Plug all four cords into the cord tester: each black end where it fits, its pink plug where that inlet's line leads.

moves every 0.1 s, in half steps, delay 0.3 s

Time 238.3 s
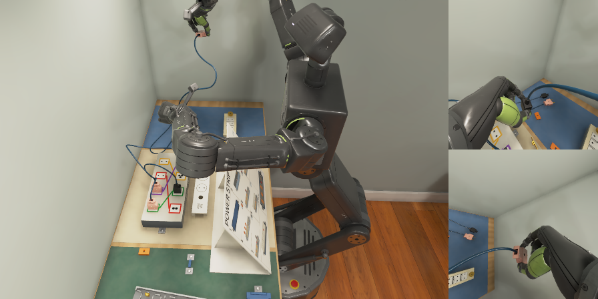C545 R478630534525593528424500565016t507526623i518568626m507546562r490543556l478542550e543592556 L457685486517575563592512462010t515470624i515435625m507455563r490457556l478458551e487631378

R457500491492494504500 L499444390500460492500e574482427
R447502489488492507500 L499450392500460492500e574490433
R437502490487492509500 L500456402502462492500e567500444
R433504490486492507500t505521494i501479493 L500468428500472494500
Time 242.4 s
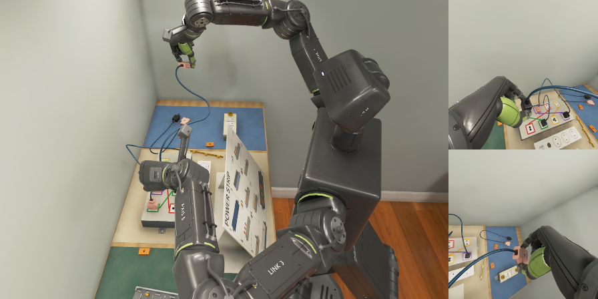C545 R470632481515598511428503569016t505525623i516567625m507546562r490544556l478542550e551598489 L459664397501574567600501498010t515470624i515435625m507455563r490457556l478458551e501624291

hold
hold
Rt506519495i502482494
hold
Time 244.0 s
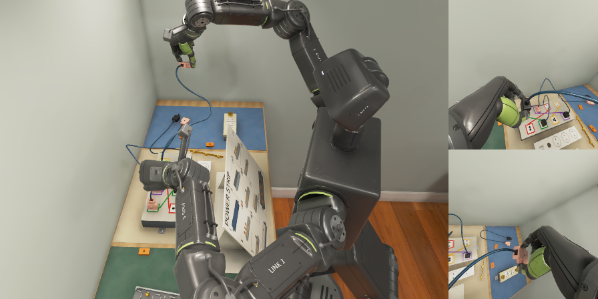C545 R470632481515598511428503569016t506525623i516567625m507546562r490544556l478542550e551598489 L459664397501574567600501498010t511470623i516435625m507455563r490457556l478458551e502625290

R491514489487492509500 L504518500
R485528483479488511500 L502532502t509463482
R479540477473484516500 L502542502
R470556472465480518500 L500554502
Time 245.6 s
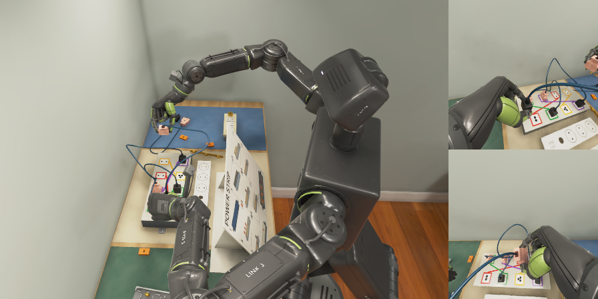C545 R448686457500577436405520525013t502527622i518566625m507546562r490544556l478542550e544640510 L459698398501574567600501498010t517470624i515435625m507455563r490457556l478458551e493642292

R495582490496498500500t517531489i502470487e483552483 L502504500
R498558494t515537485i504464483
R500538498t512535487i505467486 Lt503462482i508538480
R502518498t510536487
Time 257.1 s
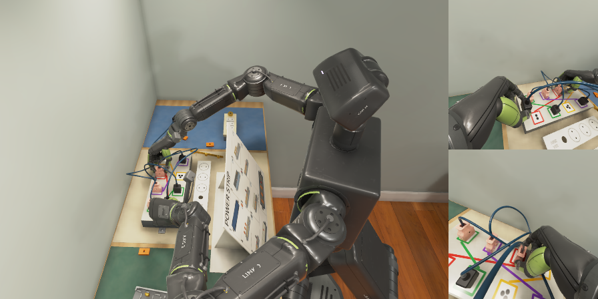C545 R442728451502594465400502501014t515527624i515569625m507543569r490540561l479540555e531658500 L459703398501574567600501498010t515470624i515435625m507455563r490457556l478458551e492645293

Ri507462483m500500497r500501498l500501498
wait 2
Rm500501498r499501499l500501499
R502498500500502500500
R504504500500500500500
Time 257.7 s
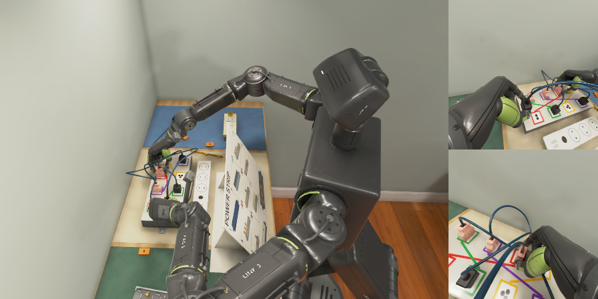C545 R442728451502594465400502501014t515527624i515569625m507543564r491541558l479540552e531658500 L459703397500574567600501498010t515470624i515435625m507455563r490457556l478458551e492645293

R504510502502498498500m500501500r500501499
R506516502502496498500
R506522502
R508528504502496496500
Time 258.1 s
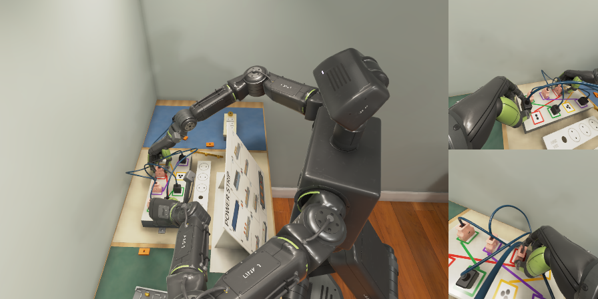C545 R442728452502594465400502501014t515527624i515569625m507545563r490542557l478541551e531658500 L459703397500574567600501498010t515470624i515435625m507455563r490457556l478458551e492645293

R508532504e494514492
R510538503502496494500e494514492
R510542503
R510544503
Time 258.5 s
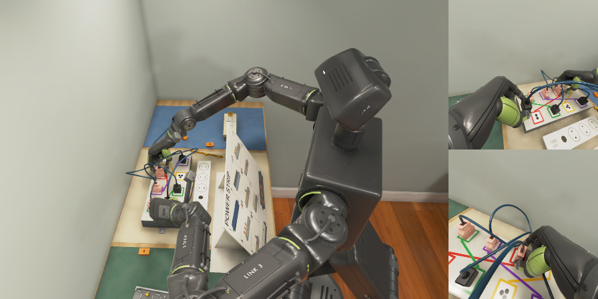C545 R442729452503594466400503499015t516527624i516569625m507545563r490542556l478541551e531659500 L459702397500574567600501498010t515470624i515435625m507455563r490457556l478458551e492645293

hold
hold
hold
R512546503504498494500t503541481i507459480r500501499
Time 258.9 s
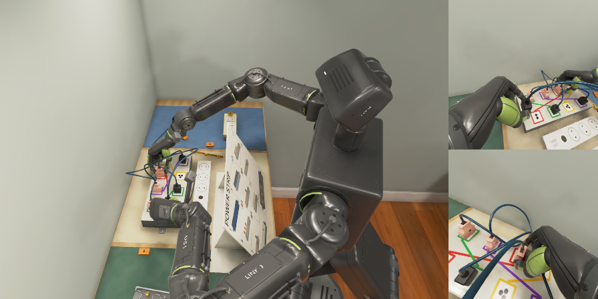C545 R442729452503594465400502497015t517527624i516568625m507545563r490542556l478541551e530660500 L459702397500574567600501498010t515470624i515435625m507455563r490457556l478458551e492645293

R514550503506498494500t503542480i507458479
hold
hold
hold
R508526502502500496500
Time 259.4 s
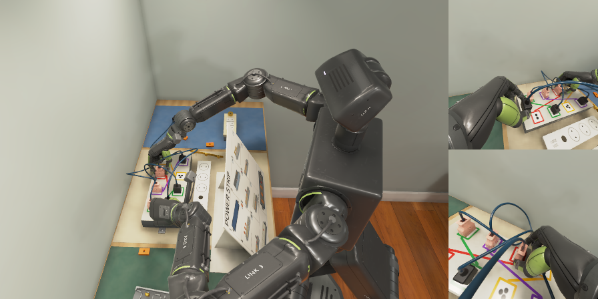C545 R442731452503594466400502497015t518528624i515570625m507545563r490543556l478541551e530660499 L459703397500574567600501498010t515470624i515435625m507455563r490457556l478458551e492645293

R506512502500500498500t502539482i508458481
R504506500t500529489i505467488m500499502r500499502l500500501
R504500500t498508498i502488498m500499506r500498506l500499503
R504498498t497492500i500504500m499499510r500499506l501498507
Rt496490500i498506500m499499509r500498508l500498504
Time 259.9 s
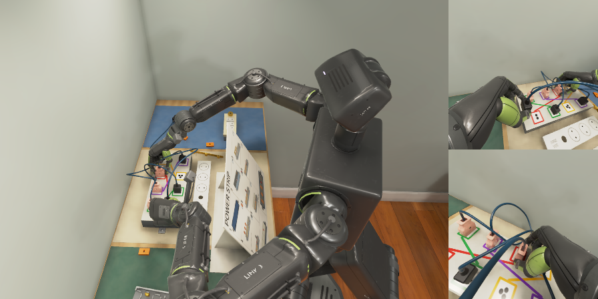C545 R442730452503594466400502496014t518528624i515570625m507545563r490543556l478541551e531660500 L459703397500574567600501498010t515470624i515435625m507455563r490457556l478458551e492645293

Rt496490500i499506500r500499505
R504498500t498494500i499504500m500500502l500500502 Lt507462481i508538480
Rt500499500i500501500r500500502
R502496502
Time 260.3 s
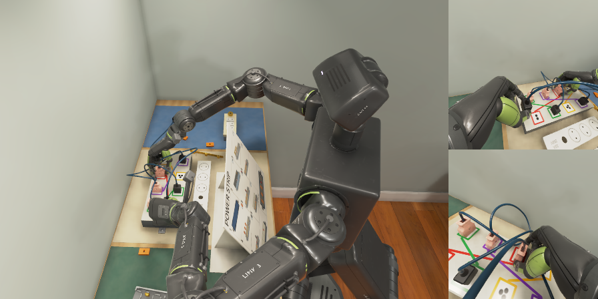C545 R442730452504594467400503497021t516522624i515573625m506544572r490541562l479539556e530659500 L458703398501574567600501498010t515470624i515435625m507455563r490457556l478458551e492645293

R500488502i500499500l501500502
R500478500
R500482500
R502492500
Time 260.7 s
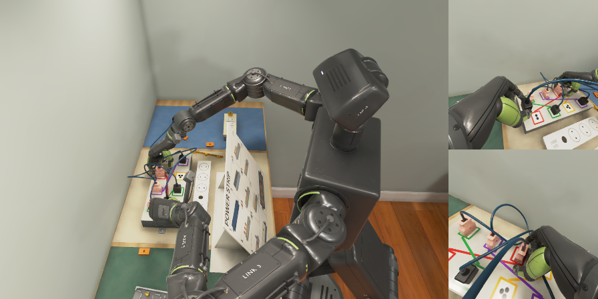C545 R442730452504594467400503497028t515517624i515576625m506543574r490540566l478539558e531659500 L459703397500574567600501498010t517470624i515435625m507455563r490457556l478458551e492645293

Lt503463482i508539480
Rt500505500i500495500
hold
Ri500495500
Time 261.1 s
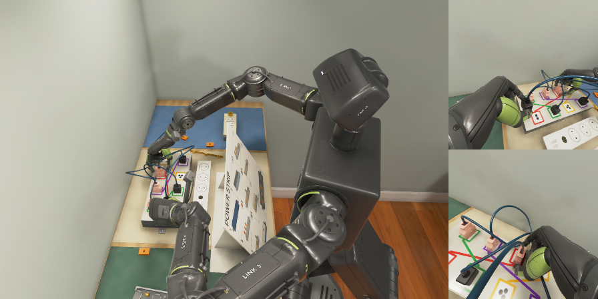C545 R442728452504594467400503497027t515518624i515576625m506543574r490540566l479539560e531658500 L459703397500574567600501498010t518470624i515435625m507455563r490457556l478458551e492645293

Rt500504500i500495500
Ri500495500
Rt500504500i500499500 Lt502463482i508539479
Rt500504500i500501500
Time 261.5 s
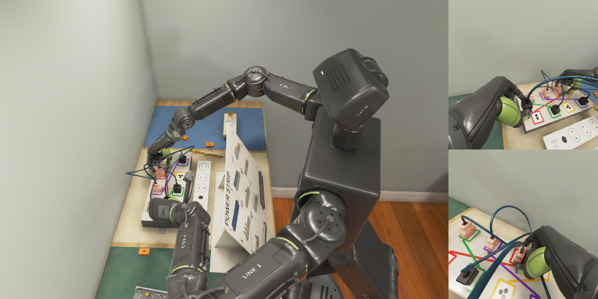C545 R442728452504594467400503497021t515522624i515572625m506543574r490540566l479539560e531658500 L459703397501574567600501498010t518470624i515435625m507455563r490457556l478458551e492645293

Rt499500500i500498500
Rt501513497i502484496m500500499r500500498l500500499
Rt502526491i504470490m500500497r500500497l500500497
Rt504536485i506462483
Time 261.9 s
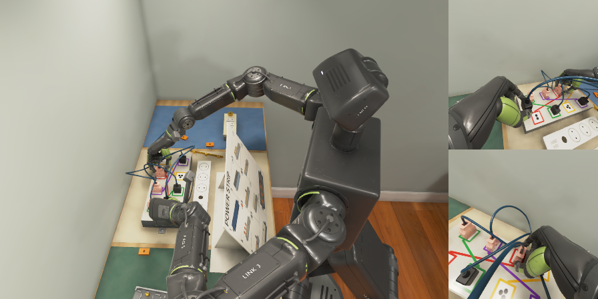C545 R442728452504594467400503497017t515525624i515571626m506543574r490540566l479539560e531658500 L459703398501574567600501498010t517470624i515435625m507455563r490457556l478458551e492645293

Rm500500497r500500497
Rm500500497r500500497l501501498
Ri506463484m500500497l501501498
Rt504535485m500500497r500500497l501501498 Lt502463482
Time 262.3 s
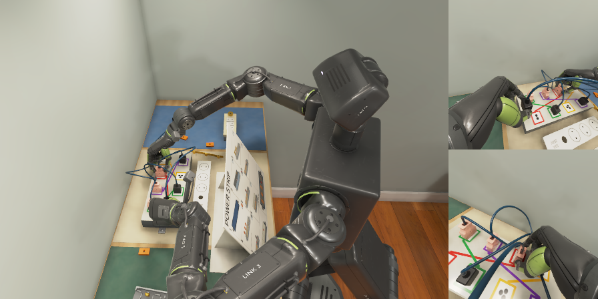C545 R442728452504594467400503497013t515528624i515568625m506544571r490540564l479539557e531658500 L458703397501574567600501498010t517470624i515435625m507455563r490457556l478458551e492645293

Ri506462483m500500497r500500497l500500498
hold
Rt504536485m500500497r500501497l500500498
hold
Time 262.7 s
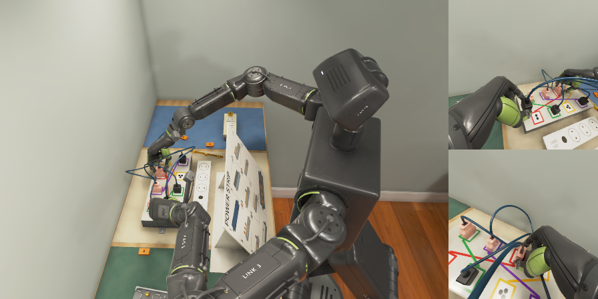C545 R442728452504594467400504497013t516528624i515568625m506544568r490540560l479540555e531658500 L459703397501574567600501498010t516470624i515435625m507455563r490457556l478458551e492645293

hold
Rm500501498r499501499l500501499
hold
Rt504539481i508458479r499501499l500501499
Rt504540481i508457479r500501499l500501499
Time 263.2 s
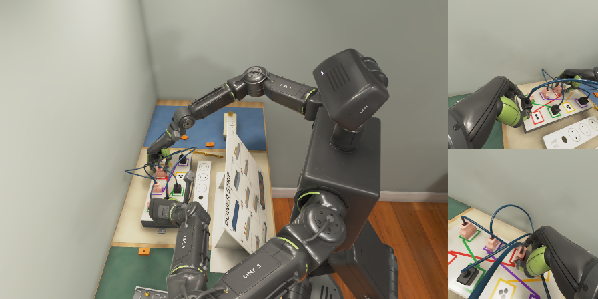C545 R442728452504594467400504497013t516528624i515568625m506544564r490541557l479541552e531658500 L459703398500574567600501498010t516470624i515435625m507455563r490457556l478458551e492645293

R504504500
R504510502500498500500r500501499
R506518502502496500500
R506524502
R506532504502496498500
R508538504502496496500
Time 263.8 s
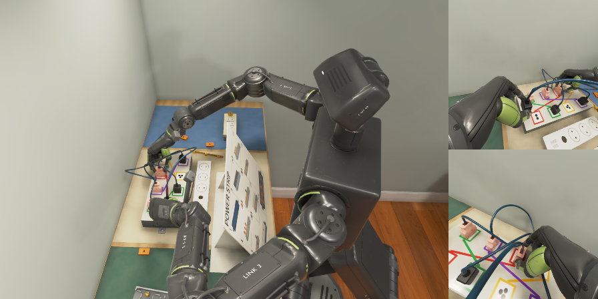C545 R442728452505594466400503496013t516529624i515569625m506545563r490542556l478542551e531659500 L459703397500574567600501498010t515470624i515435625m507455563r490457556l478458551e492645293

R510544503
R510550503504496494500 Lt502463483i508540479
R510554505
hold
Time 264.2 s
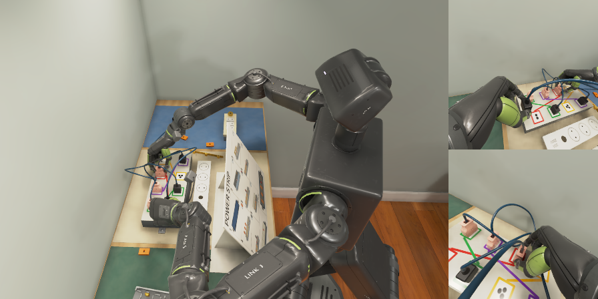C545 R442728452505594467400503493013t517528624i515569625m506545563r490543556l478542551e530660500 L459702397500574567600501498010t515470624i515435625m507455563r490457556l478458551e492645293

R510540503
Rt501541480i508455478
Lt508463483
hold
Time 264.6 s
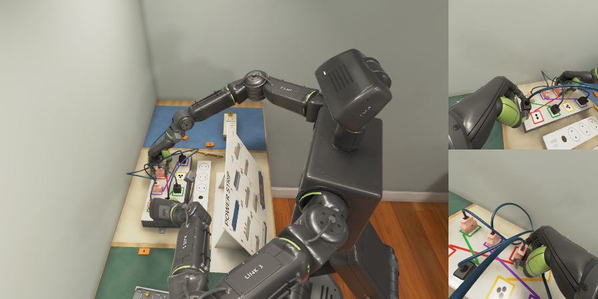C545 R442730452506594467400503492014t519528624i515570625m506545563r490543556l478542551e530662499 L459703397500574567600501498010t511470624i515435625m507455563r490457556l478458551e492645293

Lt510463483
hold
hold
hold
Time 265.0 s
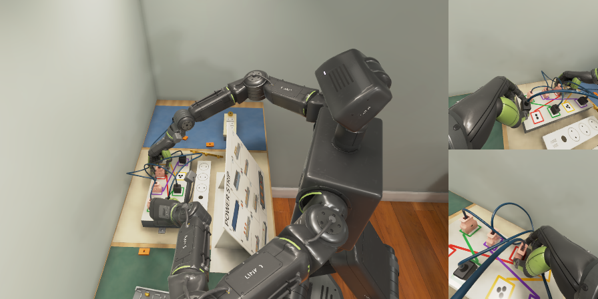C545 R442730452505594468400503492014t520529624i515570625m506545563r490543556l478542551e530662499 L459702397500574567600501498010t510470623i516435625m507455563r490457556l478458551e492645293

Lt510463482
hold
R508530502
R506520500500502496500e500498498
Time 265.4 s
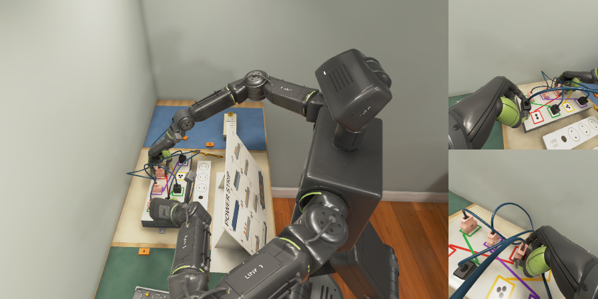C545 R442730452505594468400503492014t520529624i515570625m506545563r490543556l478542551e530662499 L459702397500574567600501498010t511470624i516435625m507455563r490457556l478458551e492645293

R504508500500504498500
R502498498500504500500
R502490496500504500500
R500486496
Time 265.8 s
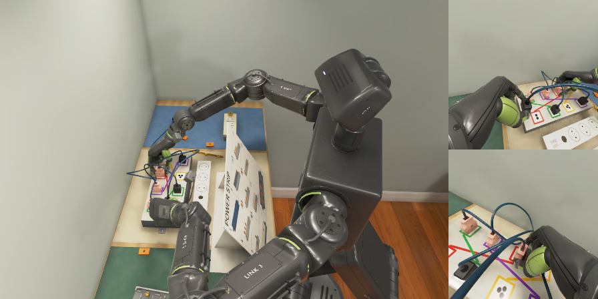C545 R442730452505594467400503493014t519529624i515570625m506545563r490543556l478542551e530661499 L459703397500574567600501498010t514470624i516435625m507455563r490457556l478458551e492645293

R498484498
R500484498
hold
hold
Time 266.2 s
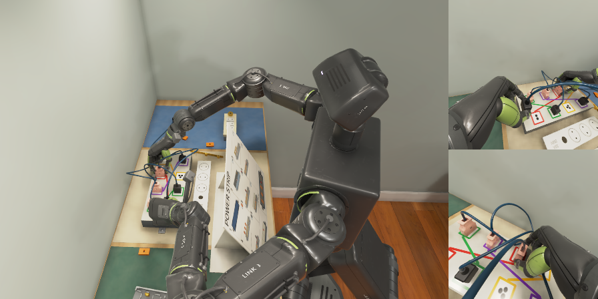C545 R442730452505594467400504495014t517528624i515570625m506545563r490543556l478542551e530659500 L458703398501574567600501498010t514470624i516435625m507455563r490457556l478458551e492645293

R500484498498500502500
hold
R500484498
R500482498
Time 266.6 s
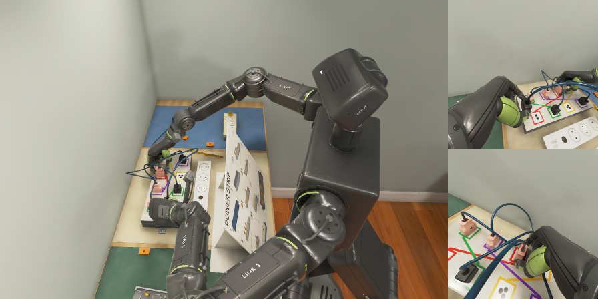C545 R442730452505594467400504495014t517528624i515570625m506545563r490543556l478542551e530659500 L458703398501574567600501498010t514470624i515435625m507455563r490457556l478458551e492645293

Lt508462482i508539480
R502496500
R502498500500500502500
R502496500
hold
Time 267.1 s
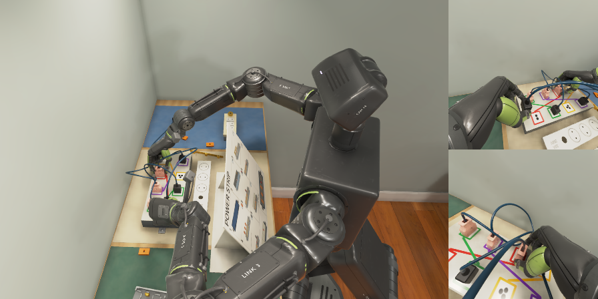C545 R442730452505594467400504495014t516528624i514570625m506545563r490543556l478542551e530659500 L458703398501574567600501498010t515470624i515435625m507455563r490457556l478458551e493645293

hold
Lt502462482
R502498500
hold
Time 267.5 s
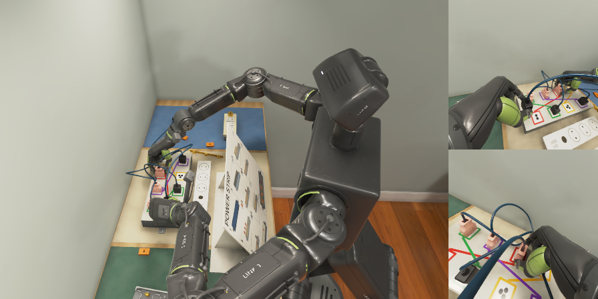C545 R442730452505594467400503495014t517528624i514570625m506545563r490543556l478542551e530659500 L459703398500574567600501498010t518470624i515435625m507455563r490457556l478458551e492645293

hold
hold
Rt504540481i509455479
Rt502531487i506464485m500500502r500500502l500499501
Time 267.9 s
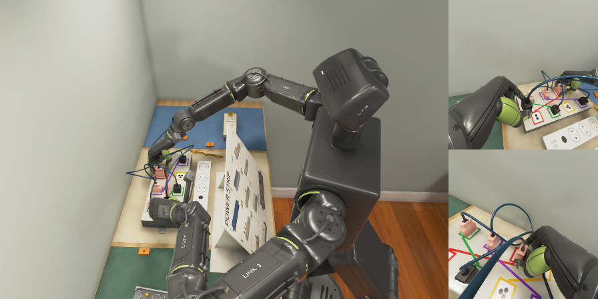C545 R442730452505594467400503495014t517529624i514570625m506545563r490543556l478542551e530659500 L459703398500574567600501498010t517470624i515435625m507455563r490457556l478458551e492645293

Rt500509497i503485496m500500506r500499503l501499503
Rt498492500i501503500m500501508r500498508l501497506
Rt498489500i500507500m500499509r500499505l501498507
Rt498489500i500508500m500498505r500499503
Rt499493500m500499504r500500502l500500503
Rt500498500i500501500r500500502 Lt502463482i508539479
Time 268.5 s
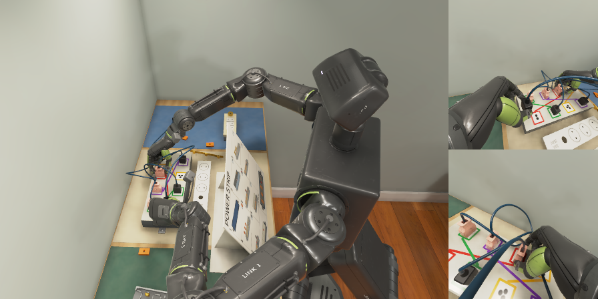C545 R441729451504594467400503495019t516524624i515571625m506545569r490541561l479540555e530659500 L458703398501574567600501498010t517470624i515435625m507455563r490457556l478458551e492645293

Rr500500502
R502500502t500501500r500500502
R500498500
hold
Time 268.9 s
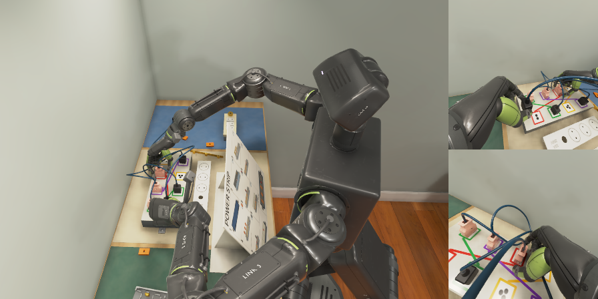C545 R442729451504594467400503495030t515516624i515577625m506543574r490541564l479539559e530659500 L459703397500574567600501498010t517470624i515435625m507455563r490457556l478458551e492645293

R502494502
R504478508
R507458516
R511436521
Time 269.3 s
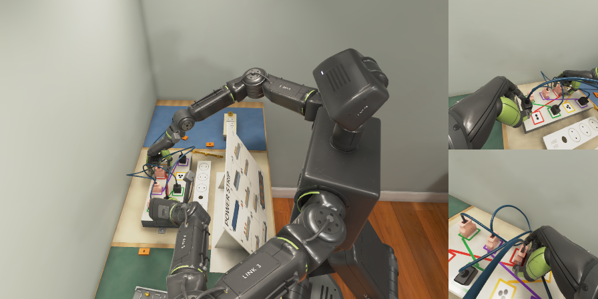C545 R441729451505594467400503495029t515516624i515577625m506544574r490541565l479539559e530659499 L458703397501574567600501498010t517470624i515435625m507455563r490457556l478458551e492645293

R516418525502500502500 Lt502463482
R524400531e532442528
R534388534504502500500
R546382533508502500500
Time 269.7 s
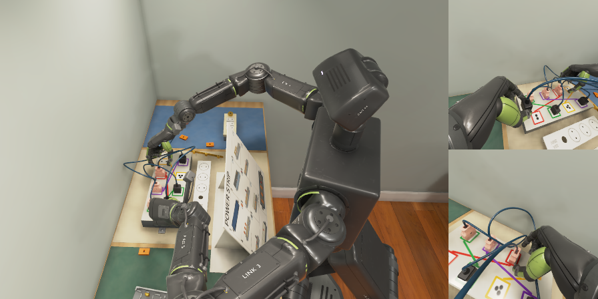C545 R442720455504594467400503495029t515516624i515577625m506544574r490541565l479539559e532656502 L458703398501574567600501498010t517470624i515435625m507455563r490457556l478458551e492645293

R556382531510502501500
R566388526510504501500 L502496502
R573394522512504501500e562442524
R583400515514504501500e565442520 L502496504
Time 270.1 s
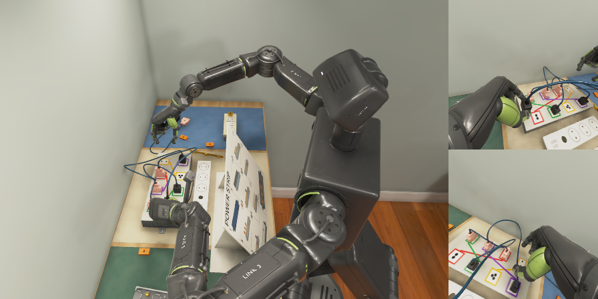C545 R450696462503596471400502497029t515516624i515577625m506544574r490541565l479539559e541643509 L459703398501574567600501498010t514470624i515435625m507455563r490457556l478458551e493645293

R591406512516506499500 L502496504
R599414508518506499500 L502494506500502502500
R602418504520506501500 L502492508
R608424499520506501500e569464508 L503492516500502502500
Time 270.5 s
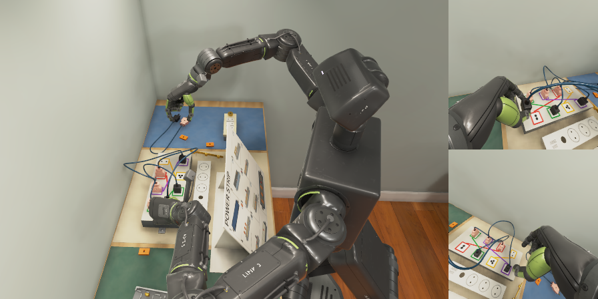C545 R466674467500598480400500501029t515516624i515577625m506544575r490541565l479539559e555630515 L459702398501574567600501498010t513470624i515435625m507455563r490457556l478458551e492645293

R608434497520506499500e564468504 L506496526500504504500
R578458497514504497500 L507520546500508506500
R540482498508502498500 L508552562498510508500
R512494499 L505570552498508506500e461546558
